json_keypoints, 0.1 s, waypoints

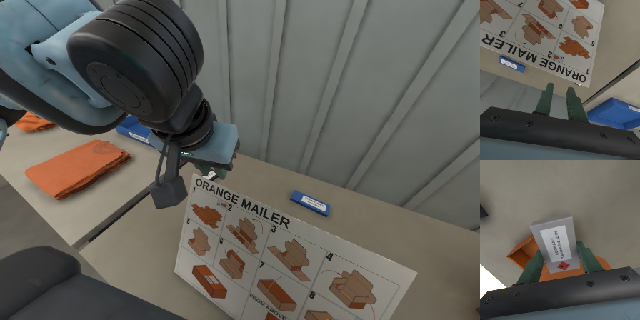R 285 -524 224, 8 -4 -100, 35 94 -1, 58. L 398 136 321, 38 0 -93, 1 100 0, 24. Base. Camera 197 24 537, 73 22 -64, 28 -96 0
{"right": {"points": [274.7, -519.8, 343.4, 271.2, -560.6, 224.1, 298.4, -487.9, 223.7]}, "left": {"points": [352.3, 135.9, 432.4, 398.0, 157.9, 321.4, 397.6, 113.4, 321.3]}, "base": [0.0, 0.0, 0.000]}

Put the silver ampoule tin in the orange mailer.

{"right": {"points": [257.2, -543.1, 327.3, 254.6, -583.6, 208.3, 274.9, -511.4, 207.0]}, "left": {"points": [352.4, 136.0, 431.9, 397.5, 158.1, 320.7, 397.1, 113.7, 320.6]}, "base": [0.4, 0.5, 0.000]}
